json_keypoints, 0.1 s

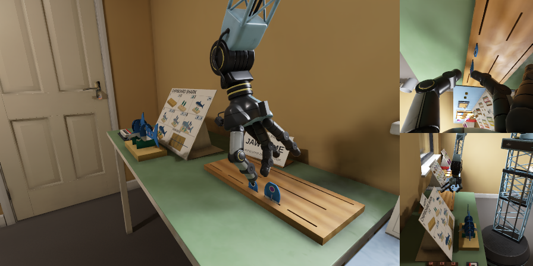R 349 -448 91, -23 -24 -94, 71 -71 0, 21, tips 0 -23 176, 30 124 157, 0 21 178, -30 124 157. Camera -100 -380 298, 96 15 -25, 15 -99 -2
{"arm": {"points": [377.4, -419.7, 204.4, 334.9, -434.1, 91.2, 363.8, -462.8, 91.3], "thumb": [0.0, -23.0, 175.8], "index": [30.3, 124.2, 157.4], "middle": [0.0, 21.0, 178.0], "ring": [-30.3, 124.5, 156.8]}}

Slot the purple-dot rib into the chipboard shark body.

{"arm": {"points": [380.4, -444.4, 201.9, 336.8, -456.8, 88.9, 363.5, -487.4, 89.3], "thumb": [0.0, -23.0, 175.9], "index": [30.3, 124.4, 157.1], "middle": [0.0, 20.9, 178.1], "ring": [-30.3, 124.1, 157.0]}}
